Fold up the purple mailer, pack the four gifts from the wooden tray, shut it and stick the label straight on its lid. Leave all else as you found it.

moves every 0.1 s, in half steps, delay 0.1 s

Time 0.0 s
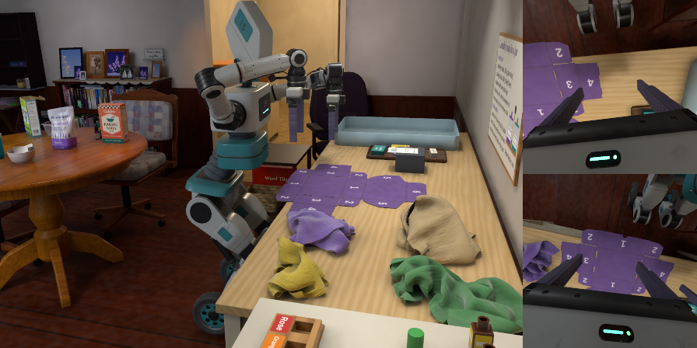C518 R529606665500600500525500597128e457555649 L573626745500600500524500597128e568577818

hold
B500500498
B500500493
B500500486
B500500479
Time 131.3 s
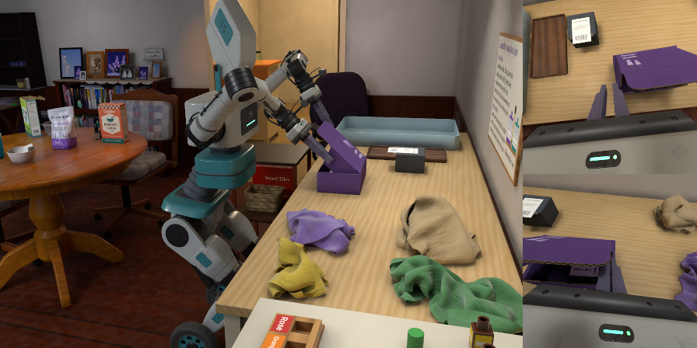C518 R558626656571567478466505406002e485551606 L566609716546587486471500404015e539553801

L481438463507500522500
L479464438506500516500
L477486415506500513500
L478500404504500512500
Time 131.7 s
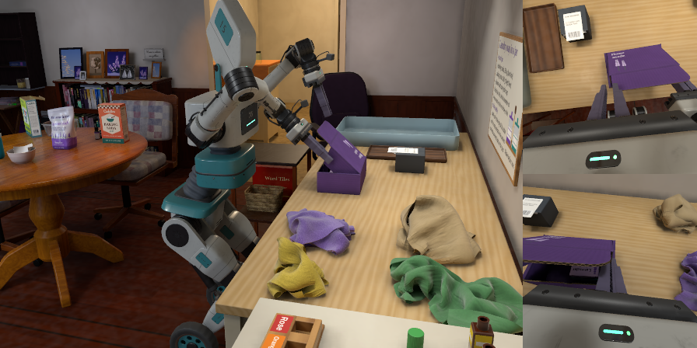C518 R558626656571567478466505406002e485551606 L562597706532594490470500405015e539547789

L476502398502500511500
L475500400502500511500
L478500404502500511500
L483510424500500507500
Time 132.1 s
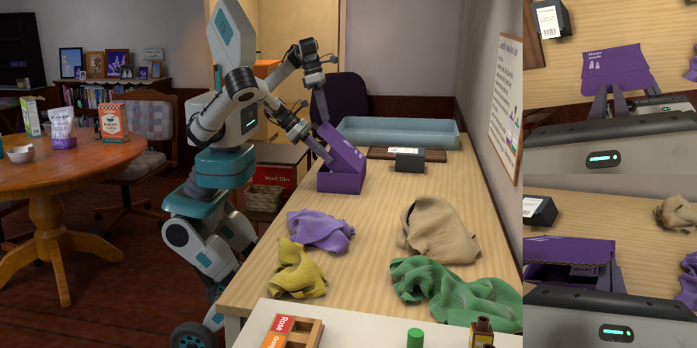C518 R558626656571567478466505406002e485551606 L556597684523597494470501404015e540545765

L493528457501500503500
L498530484
L501516496
hold
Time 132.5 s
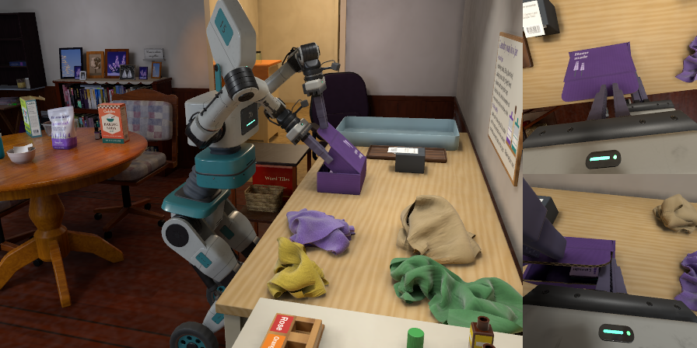C518 R558626656571567478466505406002e485551606 L555602676520598495470501404015e539547754

hold
R500500500498500499513
hold
hold
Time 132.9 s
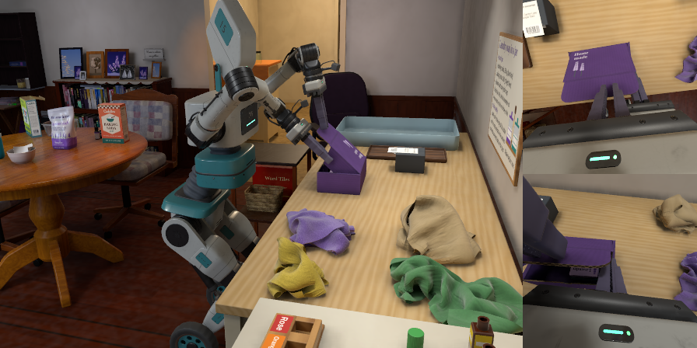C518 R558626656571567478466505406002e485551606 L555602676520598494470500404015e539547754

hold
R498498499
R490494501501498503500
R479486506500496507500
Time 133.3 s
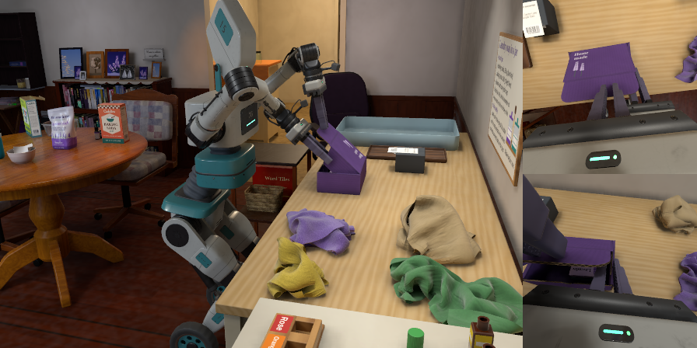C518 R558626655571567478467504406015e485550606 L555602676520598494470500404015e539547754

R466478508498494513500e470478502
R458474506498494518500e462478496
R463480480502496523500
R478494454508498524500
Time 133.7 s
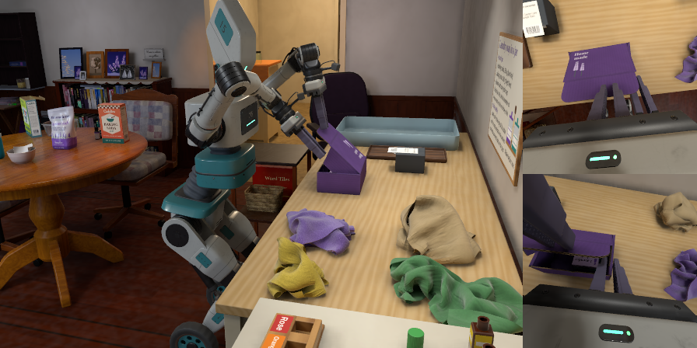C518 R550621656564574480470500405015e478547605 L555602676520598494470500404015e539547754

R508508452518496527500
R535516466530494527500
R550518475534494528500
R555520479536494526500 L500502500
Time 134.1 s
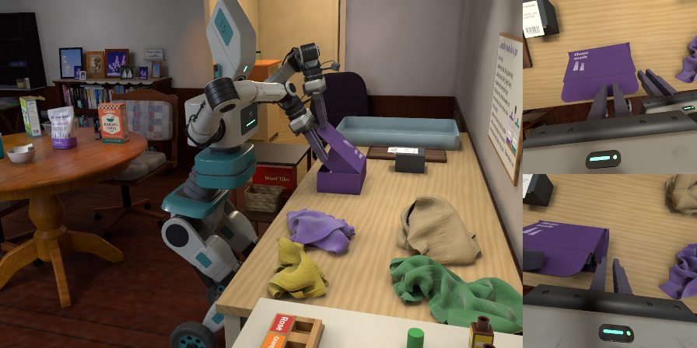C518 R553623647548588497472511405015e471556595 L555602676520598494470500404015e539547754

R557520480536494526500 L493510503
R553520482535494523500 L485522504
R542528494525494517500 L476536508e504500512
R527538503515496510500 L470548509e506502513
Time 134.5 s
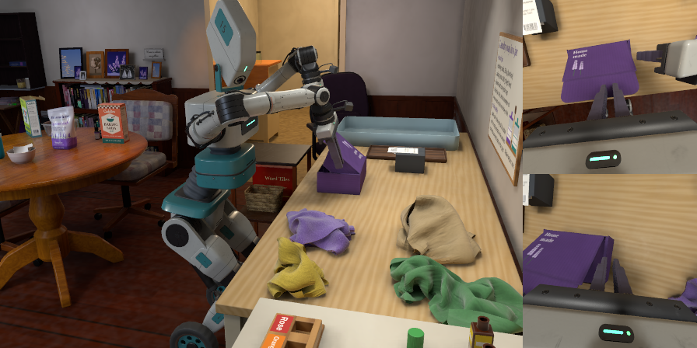C518 R565628643530593523472531409015e478566592 L553605676520598494470500404015e540548755

R512542511 L466556511e508506513
R506542509 L467564510e511510509
R503538507 L470568509
R501532503 L476572508
